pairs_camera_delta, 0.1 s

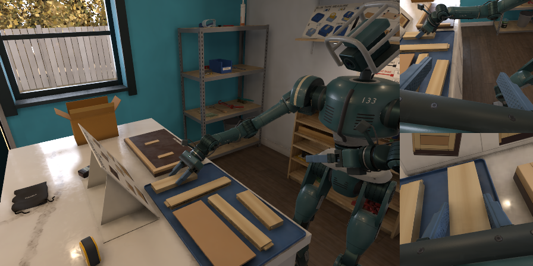R -103 191 1057, -68 71 -16, -53 -32 79, 56. L 377 77 765, -46 10 88, 89 3 46, 110. Base. Camera 626, -3 -92 -40

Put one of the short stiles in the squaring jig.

R: position x=-2 y=-30 z=-9 rotation rx=+0.0 ry=+0.0 rz=+0.0 grip=-10 | L: position x=+0 y=+0 z=+0
